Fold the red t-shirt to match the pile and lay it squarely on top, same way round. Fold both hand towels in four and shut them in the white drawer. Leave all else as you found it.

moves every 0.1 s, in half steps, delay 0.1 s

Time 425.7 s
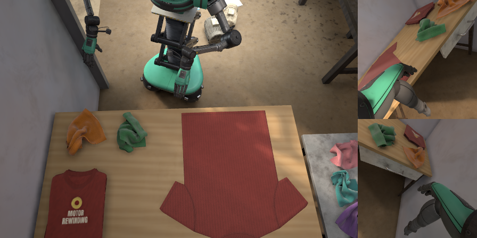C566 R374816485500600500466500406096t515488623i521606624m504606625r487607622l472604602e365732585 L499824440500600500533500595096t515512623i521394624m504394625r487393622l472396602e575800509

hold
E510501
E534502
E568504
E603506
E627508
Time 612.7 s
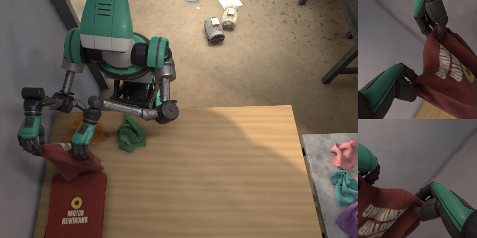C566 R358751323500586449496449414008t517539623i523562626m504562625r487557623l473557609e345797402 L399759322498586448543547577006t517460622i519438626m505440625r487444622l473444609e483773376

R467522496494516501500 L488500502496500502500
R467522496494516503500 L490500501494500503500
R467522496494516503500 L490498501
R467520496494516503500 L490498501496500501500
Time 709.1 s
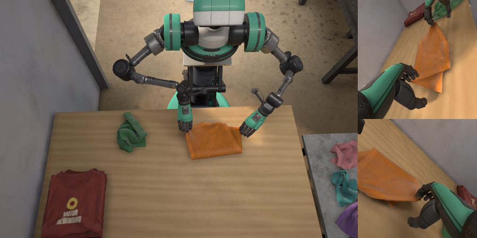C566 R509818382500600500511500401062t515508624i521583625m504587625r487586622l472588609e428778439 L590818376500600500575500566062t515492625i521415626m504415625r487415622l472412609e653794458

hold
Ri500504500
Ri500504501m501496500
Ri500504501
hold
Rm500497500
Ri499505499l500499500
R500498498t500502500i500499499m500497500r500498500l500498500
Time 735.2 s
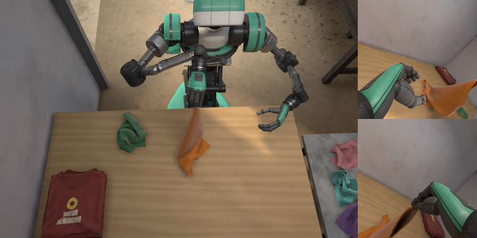C566 R519751375494585448490447416000t514545625i523548625m505551628r487547621l472549609e445752416 L595778369406534499498500600047t515484625i521422626m504422625r487421622l473420610e652801469

hold
hold
hold
hold
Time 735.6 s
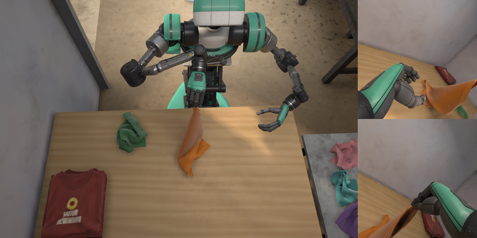C566 R519751375494585448490447416000t514545625i523548625m505551628r487547621l472549609e445752416 L595778369406534499498500600047t515484625i521422626m504422625r487421622l473420610e652801469

hold
hold
R502498498
R504498496 B499498500
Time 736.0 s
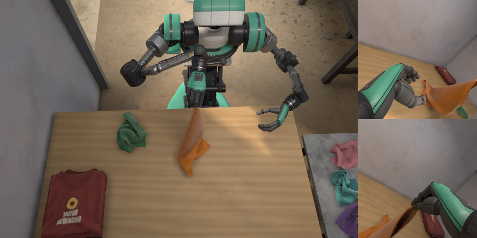C566 R520751375494585448490447416000t514545625i523548625m505551628r487547621l472549609e445752416 L595778369406534499498500600047t515484625i521422626m504422625r487421622l473420610e652801469

R506498496 B497497500
R506500496 B496496500
R506498494 B496496500
R510498492 B495495500
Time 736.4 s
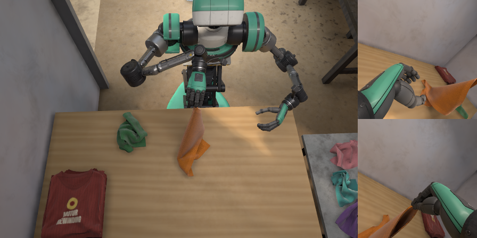C566 R519751375494585448490447416000t514545625i523548625m505551628r487547621l472549609e445752417 L594778370406534499498500600047t515484625i521422626m504422625r487421622l473420610e650801471

R514500488 B494494500
R514500488 B493493500
R514498488 B493493500
R514498486 B492492499
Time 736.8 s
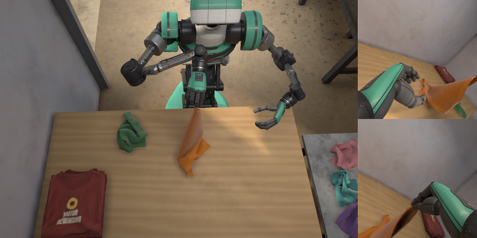C566 R520751375494585448490447416000t514545625i523548625m505551628r487547621l472549609e445752418 L591778373406534499498500600047t515484625i521422626m504422625r487421622l473420610e648801473

R518498485 B492491499
R523498483 B491490500
R521498481 B490490500
R523500481 B489489500
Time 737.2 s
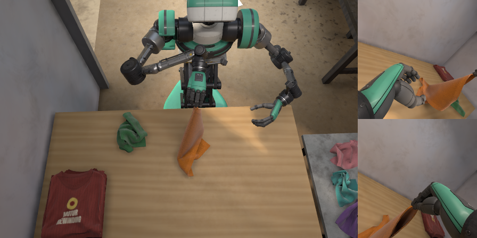C566 R520751375494585448490447416000t514545625i523548625m505551628r487547621l472549609e445751419 L587778376406534499498500600047t515484625i521422626m504422625r487421622l473420610e644801476

R525498481 B489488499
R525498481 B489488500
R525498477 B489488500
R527500477 B488488500
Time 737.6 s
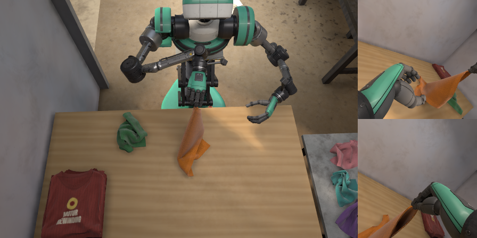C566 R520751375494585448490447416000t514545625i523548625m505551628r487547621l472549609e445751421 L582778380406535499499500600047t515484625i521422626m504422625r487421622l473420610e639801481

R529500477 B488487499
R527498477e522490493 B487487499
R527496477 B487486500
R527498477 B487486500
